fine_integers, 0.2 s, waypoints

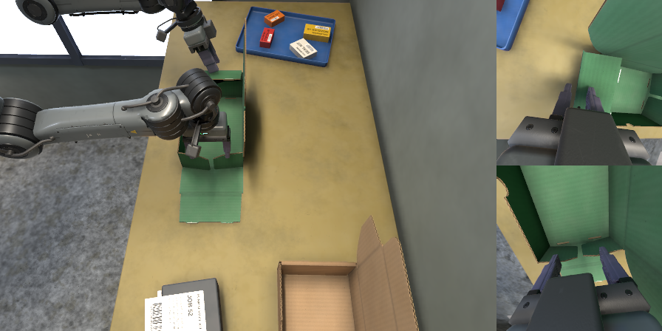R 487 -132 82, 1 0 -100, 100 4 1, 75. L 477 151 98, 35 -15 -92, 2 -98 17, 30. Base. Camera 590 -599 800, -1 51 -86, 100 2 0
48725,-13238,8225,21751,22552,26,7513,47675,15062,9758,29263,757,5272,3028,0,0,0

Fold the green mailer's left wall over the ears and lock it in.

48181,-13242,6986,21816,22604,-50,7606,47509,13268,9583,29273,772,5263,6005,2,0,1
